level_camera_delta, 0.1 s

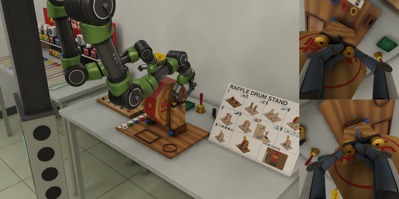R 139 697 1496, -12 98 15, -86 -3 -51, 24, tips 0 -21 144, 12 20 146, -12 20 146. L 19 697 1619, 16 98 -11, 43 3 90, 22, tips 0 20 143, 12 -20 146, -12 -17 145. Base. Camera 905, -1 43 90, 100 3 0

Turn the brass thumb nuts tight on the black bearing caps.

R501500501501479500501t500500500i500500501m500501500 L501500500501470499498t500499500i500500500m500501500 B500500500
